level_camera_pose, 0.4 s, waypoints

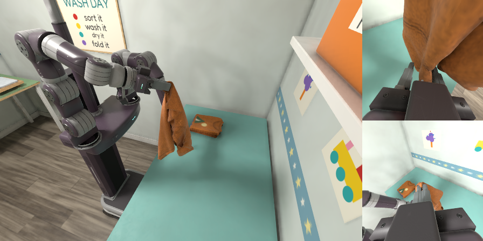R -55 281 550, 81 41 42, 46 0 -89, 2. L -21 672 621, 23 58 -78, -96 0 -28, 45. Base. Camera 1662, 0 63 78, 100 0 0
R486570388581541542546500411002 L495668405523558422404500472045 B500500500

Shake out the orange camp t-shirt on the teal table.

R486570388581541542546500411000 L495668405523557421404499472001
